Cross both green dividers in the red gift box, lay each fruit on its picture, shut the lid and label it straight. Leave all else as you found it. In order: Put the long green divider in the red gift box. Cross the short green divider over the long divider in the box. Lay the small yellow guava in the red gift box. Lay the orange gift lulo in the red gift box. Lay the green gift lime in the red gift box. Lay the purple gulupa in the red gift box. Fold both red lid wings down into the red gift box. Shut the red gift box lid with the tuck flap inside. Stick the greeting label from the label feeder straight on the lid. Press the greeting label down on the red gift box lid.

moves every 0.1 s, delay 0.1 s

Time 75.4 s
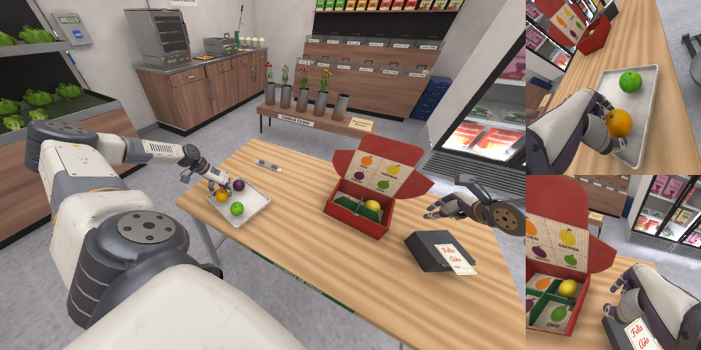C542 R629616335476593527571498570013t515527624i515567625m507544574r490540566l479539559e621577221 L452647379500600500400500501036t515489624i515420626m506456568r490460560l479460555e395552326 E543542

L500488500
L501478500m500500497r500499498l500499498
L508473499501500500500
L517473498502500499500
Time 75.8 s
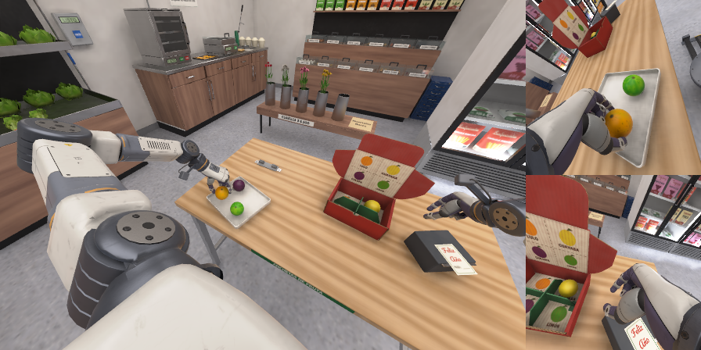C543 R629616335476593527571498570013t515527624i515567625m507544574r490540566l479539559e621577221 L452643379500600500400500501035t515489624i515420626m506456565r490459558l478459552e394550324 E543542

L530480498503500499500m500499499r499499499l500499499
L541486498504501499500
L550491497504501498500
L554492497504501498500
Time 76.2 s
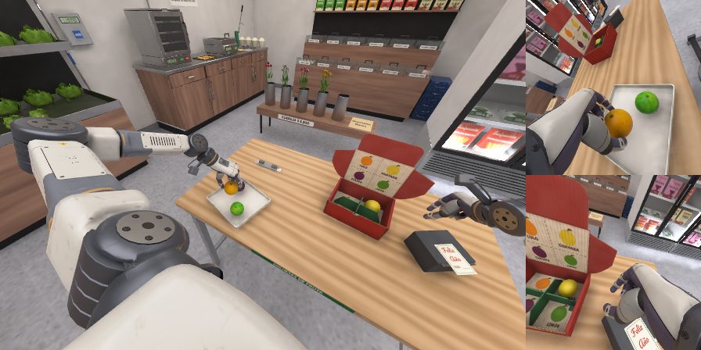C542 R629616335476593527571498570013t515527624i515567625m507544574r490540566l479539559e621577221 L466634379501600505400501502036t515489624i515420626m506456563r490458556l478458551e393550324 E543542

L555492496504500498500
L555492497504500499500
L555493497504500498500
L557493498504501498500
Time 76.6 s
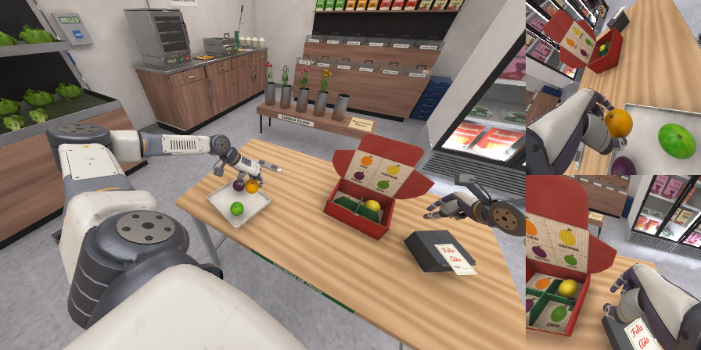C542 R629616335476593527571498570013t515527624i515567625m507544574r490540566l479539559e621577221 L488631378503599511400503502036t515489624i515420626m506455563r490458556l478458551e399556331 E543542

L556494498504501498500e529518523
L554493498503500499500
L550493498503500499500
L545494497503500499500
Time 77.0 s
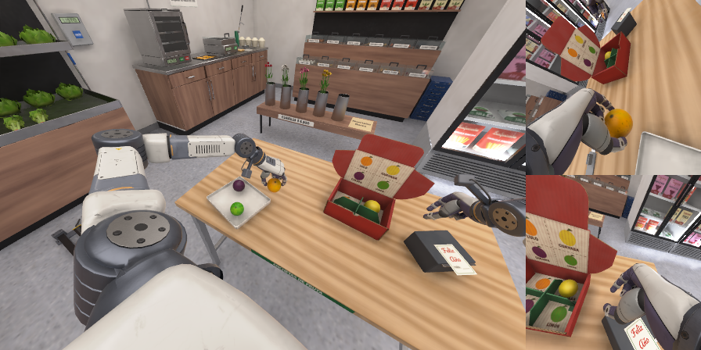C542 R629616335476593527571498570013t515527624i515567625m507544574r490540566l479539559e621577221 L511628378505599515400505503036t515489624i515420626m506455563r490458556l478458551e410563340 E543542

L540494498503500499500
L538494498503500499500
L543493499503500499500
L550492498503500498500
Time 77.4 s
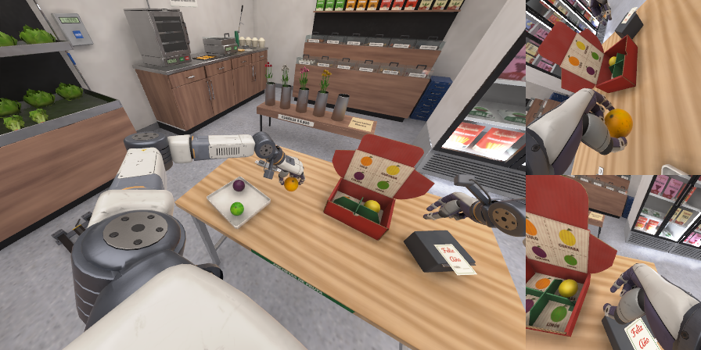C542 R629616335476593527571498570013t515527624i515567625m507544574r490540566l479539559e621577221 L528626377506598519400506504036t515489624i515420626m506455563r490458556l478458551e422569346 E543542

L554492498503500498500e544508514
L556492497503500499500e548505513
L556492497504500499500
L555492497504499499500
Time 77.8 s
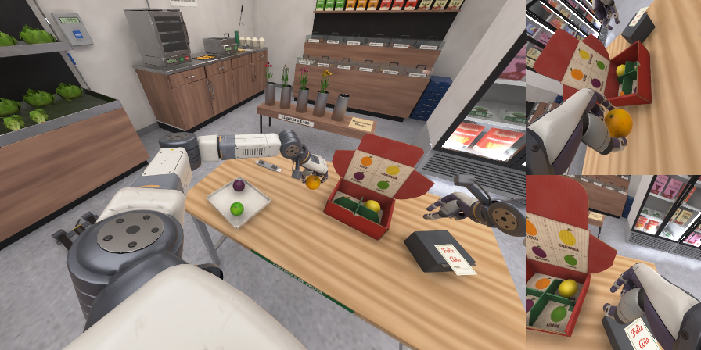C542 R629616335476593527571498570013t515527624i515567625m507544574r490540566l479539559e621577221 L550623377508597523400507504036t515489624i515420626m506455563r490458556l478458551e440572352 E543542

L556492497504499498500
L555493497503499498500
L555496496503500498500
L552498497504500499500
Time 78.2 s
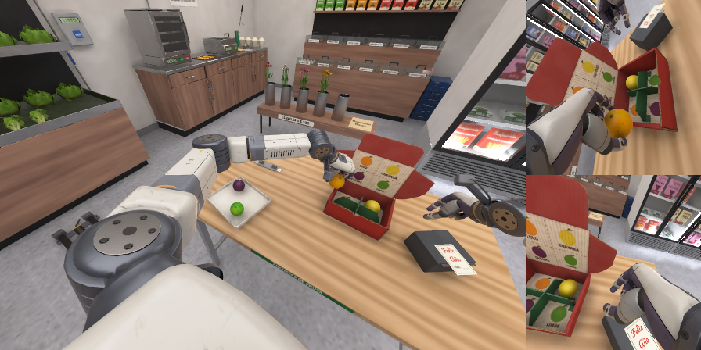C542 R629616335476593527571498570013t515527624i515567625m507544574r490540566l479539559e621577221 L573620376509596527400509503036t515489624i515420626m506455563r490458556l478458551e460575354 E543542

L542501498504499499500
L530504499503499499500
L515504500
L505501500501500499500
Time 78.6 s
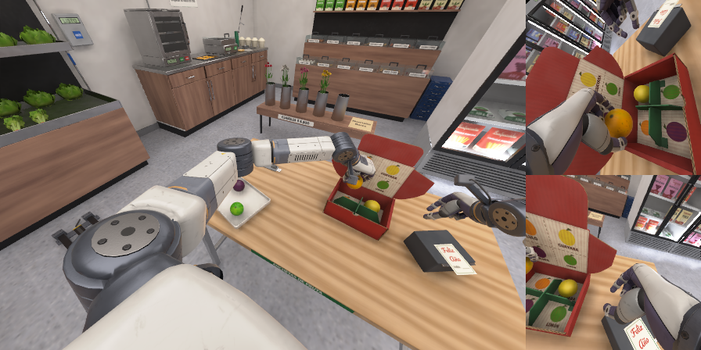C542 R629616335476593527571498570013t515527624i515567625m507544574r490540566l479539559e621577221 L587621376510595531400509503036t515489624i515420626m506455563r490458556l478458551e477576352 E543542

hold
hold
hold
L501508501
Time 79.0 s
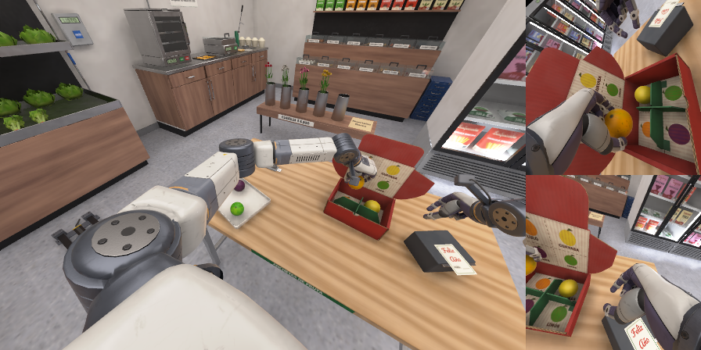C542 R629616335476593527571498570013t515527624i515567625m507544574r490540566l479539559e621577221 L589621376510594532401510503036t515489624i515420626m506455563r490458556l478458551e479576351 E543542

L502517503
L502525504e504507497
L503528504
L503529504
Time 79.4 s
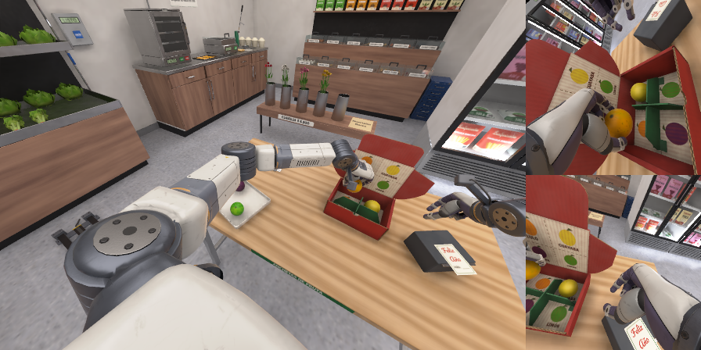C542 R629616335476593527571498570013t515527624i515567625m507544574r490540566l479539559e621577221 L590628377510594532401510503036t515489624i515420626m506455563r490458556l478458551e480578351 E543542

L502530503
L502528503
L502524503
L502518503
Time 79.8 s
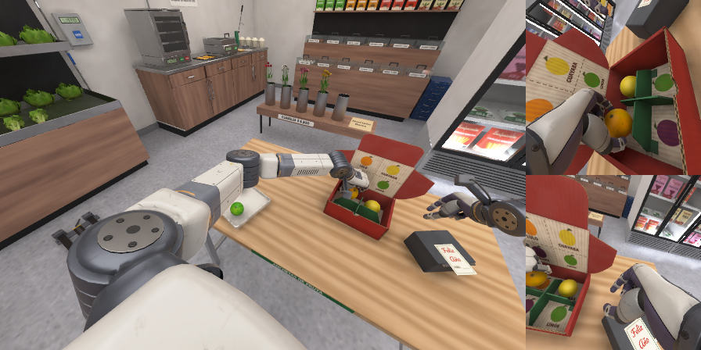C542 R629616335476593527571498570013t515527624i515567625m507544574r490540566l479539559e621577221 L591639378510594532401510503036t515489624i515420626m506455563r490458556l478458551e482583348 E543542

L501514501
L501512501
L500510501501499500500
hold
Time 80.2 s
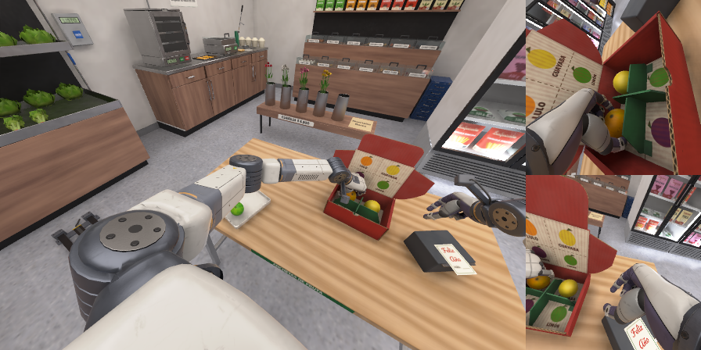C542 R629616335476593527571498570013t515527624i515567625m507544574r490540566l479539559e621577221 L591646379510594532401510502036t515489624i515420626m506455563r490458556l478458551e484586346 E543542

L500502500
hold
hold
Lt502488499r500499499
Lt501494500i500506500r500499500
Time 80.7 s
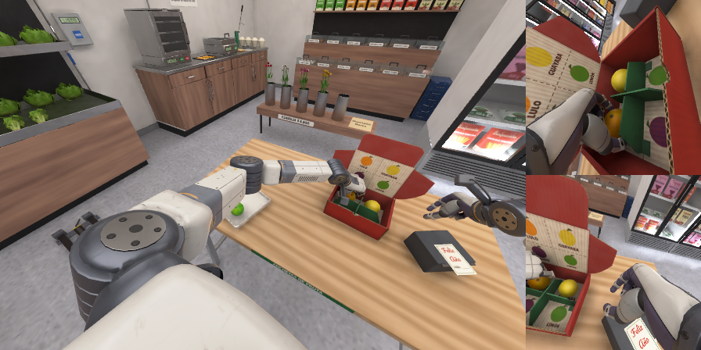C542 R629616335476593527571498570013t515527624i515567625m507544574r490540566l479539559e621577221 L591647379510594533401510502036t515489624i515420626m506455563r490458556l478458551e485587346 E543542

L500499499t499500500i500501500r500501500
L500492499t499502500i500498500r500501500
L499481498t499502500i500498500
L497469497
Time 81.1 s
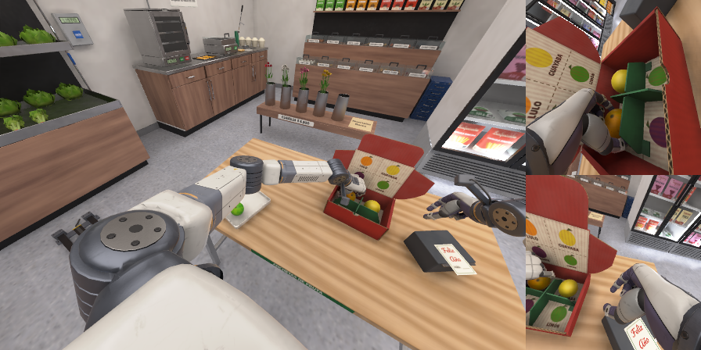C542 R629616335476593527571498570013t515527624i515567625m507544574r490540566l479539559e621577221 L591647379510594533401510502038t515490624i515419626m506455563r490458556l478458551e484587346 E543542

L494461495t501500500i500498500m500501504r500500503l500501501e489481511
L488461494499500501500t500499500m500501507r500501503l501502505
L478468494498500502500m500502507r500501507l500501503
L465479494496500502500m500500506l501502505
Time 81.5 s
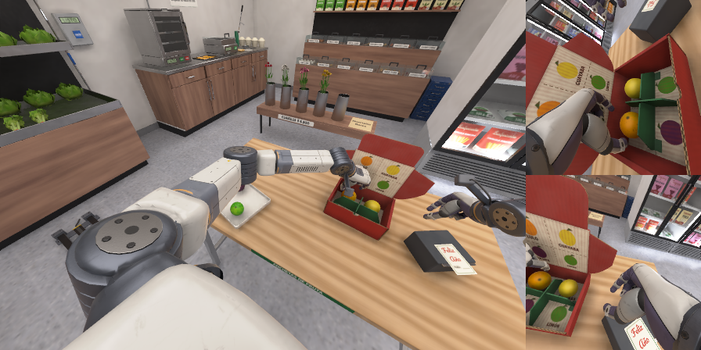C542 R629616335476593527571498570013t515527624i515567625m507544574r490540566l479539559e621577221 L589632377510594533401510502039t515491624i515417626m506456567r490459558l478459553e480580350 E543542

L453488494496499503500m500500505r500501504l500500503
L444494494496499503500r500500502
L441497494497500503500r500500502l500500502
L442499494497500503500r500500502e446490500
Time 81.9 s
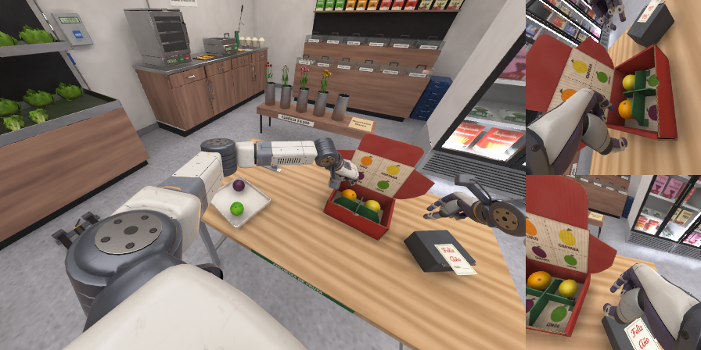C542 R629616335476593527571498570013t515527624i515567625m507544574r490540566l479539559e621577221 L574626375507595529400507501038t515490624i515416626m506457573r490460564l478460557e462577353 E543542

L441501494497500503500e446488497
L441502494496499503500
L441502494496500503500l501501501
L442501494496500502500
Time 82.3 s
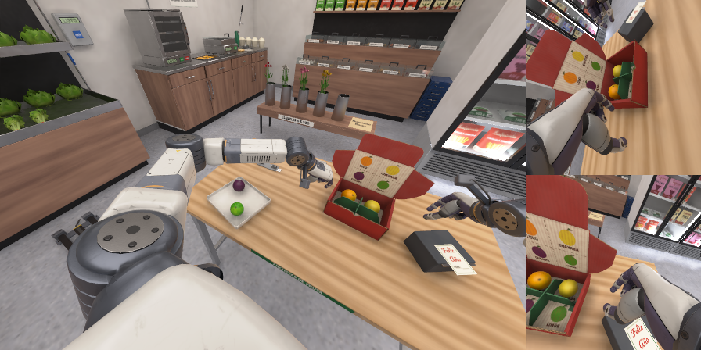C542 R629616335476593527571498570013t515527624i515567625m507544574r490540566l479539559e621578221 L547626371503597525400503500038t515490624i515416626m506457574r490460566l478460559e440573352 E543542

L441502494496500502500
L441502494496500502500
L442502494496500502500
L442502494496500501500
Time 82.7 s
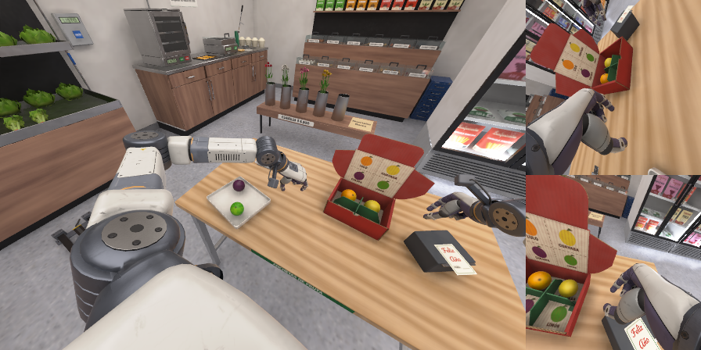C542 R629616335476593527571498570013t515527624i515567625m507544574r490540566l479539559e621577221 L523626368501598520400501500038t515490624i515416626m506457574r490460566l479461560e419567345 E543542

L442502494495500501500
L441503494495501501500
L442503493494501501500
L442505494493500501500
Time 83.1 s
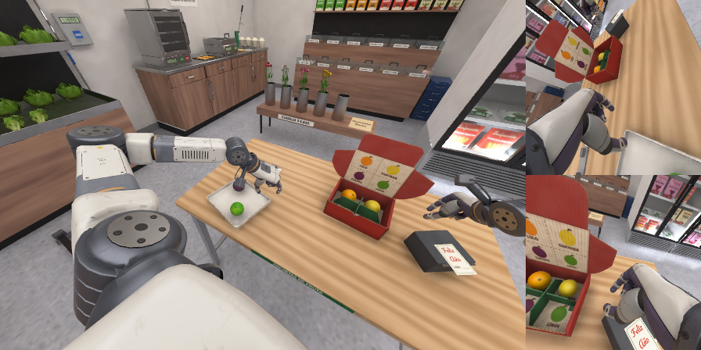C542 R629616335476593527571498570013t515527624i515567625m507544574r490540566l479539559e621577221 L502627366500599515400500500038t515490624i515416626m506457574r490460566l479461560e402558333 E543542

L443506494493500500500
L450509495493500500500
L462511496493500500500e489493484
L477510498495500500500
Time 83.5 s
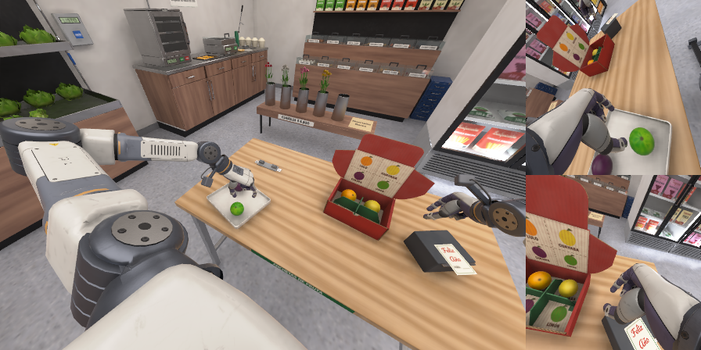C542 R629616335476593527571498570013t515527624i515567625m507544574r490540566l479539559e621577221 L477630362500600505400500500038t515490624i515416626m506457574r490460566l479461560e391548321 E543542

L489505500
L498501500499501500500
L500500499
hold
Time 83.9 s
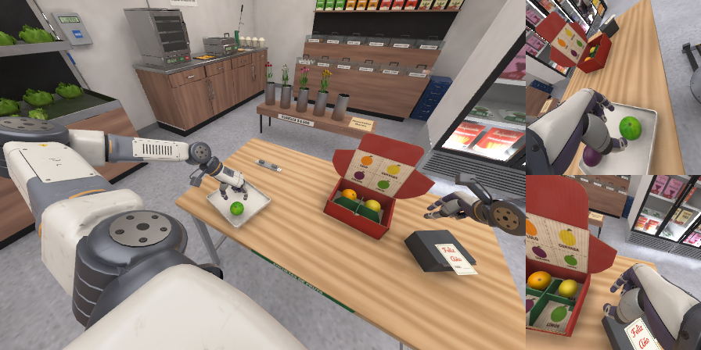C542 R629616335476593527571498570013t515527624i515567625m507544574r490540566l479539559e621577221 L470632361500600500400500501038t515490624i515416626m506457574r490460566l479461560e390547319 E543542

L500502500t500507500i500493500
L500509500
L500517500
L500522500
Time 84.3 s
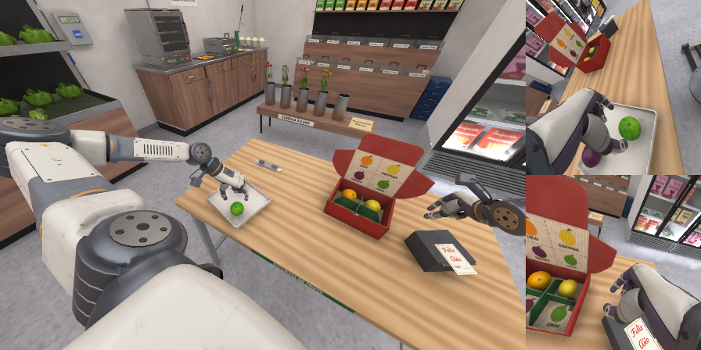C542 R629616335476593527571498570013t515527624i515567625m507544574r490540566l479539559e621577221 L470633361500600500400500501046t515495624i515411626m506457574r490460566l479461560e390547319 E543542

L500523500
L499521500
L499519500
L500515500
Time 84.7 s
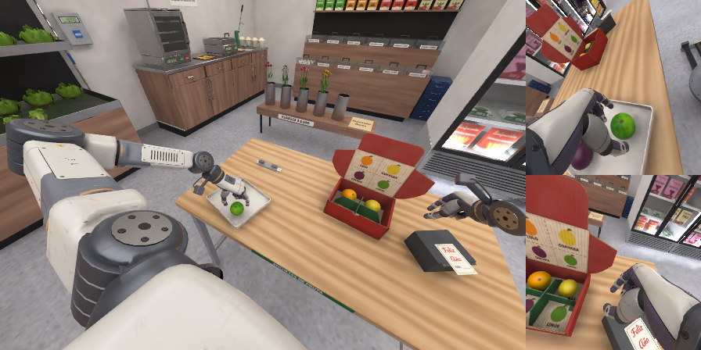C542 R629616335476593527571498570013t515527624i515567625m507544574r490540566l479539559e621577221 L470641361500600500400500501049t515497624i515410626m506457574r490460566l479461560e392550322 E543542

L501511500
L500506500
hold
hold
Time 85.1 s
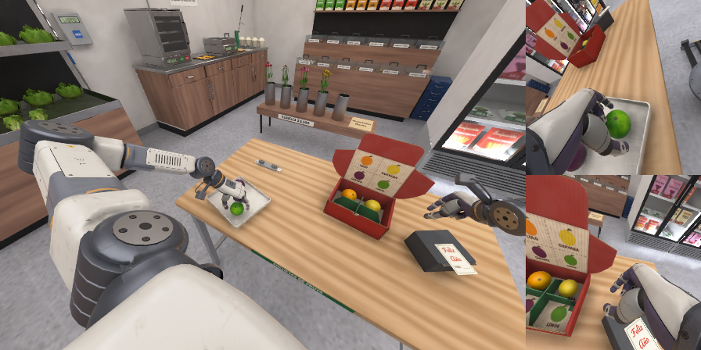C542 R629616335476593527571498570013t515527624i515567625m507544574r490540566l479539559e621577221 L470647361500600500400500501049t515497624i515410626m506457574r490460566l479461560e393551324 E543542

hold
Lt500488500i500510500
hold
Lt500489500i500510500
Lt500501500i500501500
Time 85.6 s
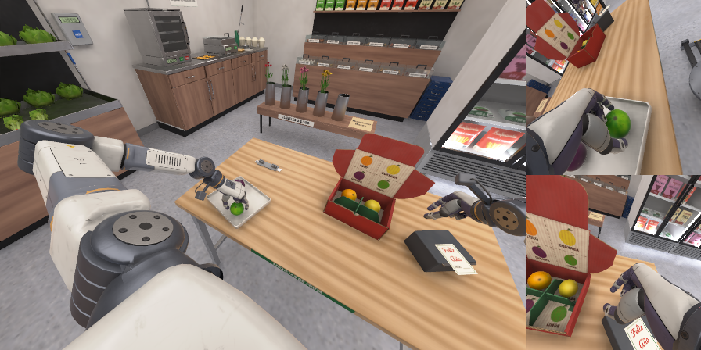C542 R629616335476593527571498570013t515527624i515567625m507544574r490540566l479539559e621577221 L470647361500600500400500501041t515492625i515415626m506457574r490460566l479461560e393551324 E543542

Lt500498500i500503500m500500499l500500499
Lt501493499i501507499m500500497r500500497l500500498
Lt501490499i501510499l501500497
Lm500500497r500500497
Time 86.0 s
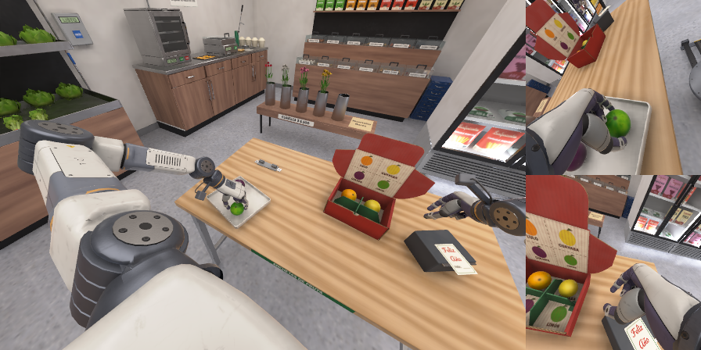C542 R629616335476593527571498570013t515527624i515567625m507544574r490540566l479539559e621577221 L470647361500600500400500501035t515488624i515419626m506457573r490460565l479461559e393551324 E543542

Lt500488499i500512499m500500497r500500497l501499497
Lt500488499m500500497r500500497
Lt500487499i500512499m500500497r500500497l500500498
Li501512499m500500497r500500497l500500498
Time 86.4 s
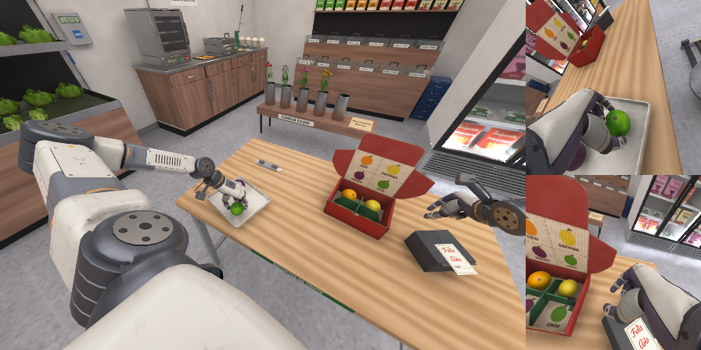C542 R629616335476593527571498570013t515527624i515567625m507544574r490540566l479539559e621577221 L470647361500600500400500501033t515487624i515420625m506457569r490460561l479460555e393551324 E543542

hold
L500498500m500500497r500499498l500499498
L500488500
L501477500
